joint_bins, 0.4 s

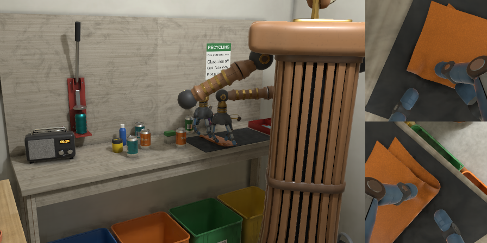R joints -39 62 -80 65 59 -88 -22, 318 447 45, 3 -3 -100, -58 82 -4, 42, tips 0 -31 179, 146 0 158, 0 31 179, -146 0 157. L joints 104 60 -103 111 59 -88 124, 448 579 47, 3 -3 -100, 40 -91 4, 42, tips 0 31 179, 145 0 158, 0 -31 179, -146 0 157. Torso joints 515. Base. Camera -1852 336 739, 95 16 -26, 17 -99 1

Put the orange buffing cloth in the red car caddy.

127 123 127 121 125 136 122 55 128 128 128 128 128 128 128 128 128 128 128 128 128 125 121 121 123 136 126 54 128 128 128 128 128 128 128 128 128 128 128 128 128 128 128 128
